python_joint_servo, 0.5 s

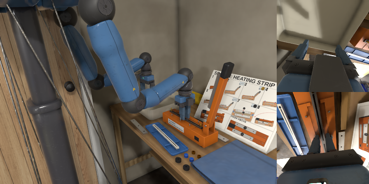R joints -6 11 93 0 -103 100, 498 -173 860, 0 0 -100, 100 -7 0, 22. L joints -12 10 103 0 -113 12, 478 134 913, 0 0 -100, 0 -100 0, 94. Torso joints 733. Base. Camera -167 -843 1347, 48 81 -34, 84 -53 -8
right.servo_j([-0.100, 0.184, 1.616, 0.003, -1.802, 1.738])
right.gripper.move(0.022)
left.servo_j([-0.203, 0.175, 1.797, 0.000, -1.972, 0.203])
left.gripper.move(0.094)
torso.move(0.733)
base.move(0.000, 0.000, 0.000)

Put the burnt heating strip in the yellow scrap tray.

right.servo_j([-0.100, 0.184, 1.606, 0.002, -1.791, 1.738])
right.gripper.move(0.015)
left.servo_j([-0.203, 0.176, 1.796, 0.000, -1.972, 0.203])
